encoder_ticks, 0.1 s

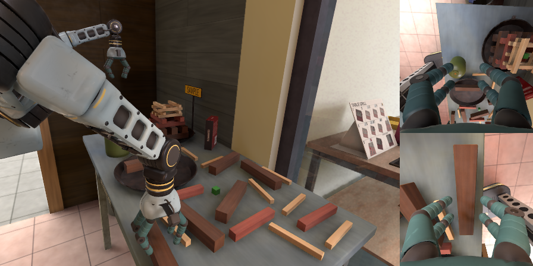R joints 38 125 -77 133 -90 49 32, 220 -458 917, -1 0 -100, -94 35 1, 48, tips 19 -32 131, 19 32 131, -19 32 131, -19 -32 131. L joints 116 32 -96 51 -77 109 6, 572 280 1219, 0 0 -100, 97 -26 0, 45, tips 19 31 131, 19 -30 131, -19 -30 131, -19 30 131. Torso joints 738. Base. Camera -44 -778 1321, 73 60 -32, 64 -76 5
2483,3471,1176,3563,1021,2606,2416,48,19,-32,131,19,32,131,-19,32,131,-19,-32,131,3366,2408,951,2633,1172,3290,2114,45,19,31,131,19,-30,131,-19,-30,131,-19,30,131,738,0,0,2048

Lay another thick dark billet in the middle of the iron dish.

2458,3419,1148,3538,962,2568,2458,49,19,-32,131,19,32,131,-19,32,131,-19,-33,131,3366,2408,951,2633,1172,3290,2114,44,19,31,131,19,-31,131,-19,-31,131,-19,31,131,738,0,0,2048
